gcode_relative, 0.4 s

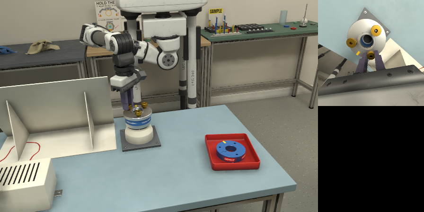R 633 -190 138, 0 0 -100, 82 -57 -1, 20. Base. Camera 1557 -155 588, -89 7 -45, 10 99 -4

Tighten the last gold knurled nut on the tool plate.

G91 G1 X-0.3 Y0.1 Z-0.4 A0.1 B-0.2 C39.6 S31.3
